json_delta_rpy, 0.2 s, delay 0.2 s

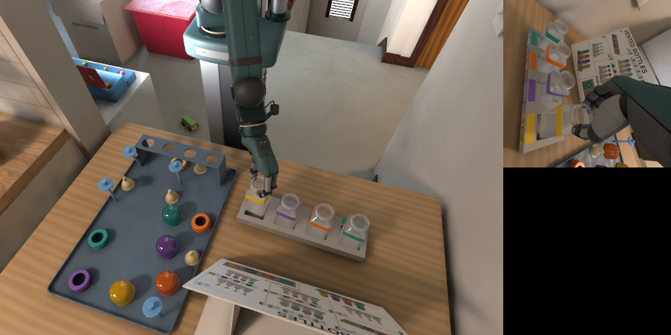R 549 243 159, 12 -15 -98, 76 64 0, 34, tips 15 23 124, 22 72 125, 5 71 125. Base. Camera 982 313 812, -59 -12 -80, -23 97 2

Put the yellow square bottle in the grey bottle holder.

{"arm": {"position": {"x": -0.7, "y": 1.8, "z": -3.3}, "rotation": {"roll": -1.0, "pitch": -0.4, "yaw": 2.1}, "grip": 0.20}}
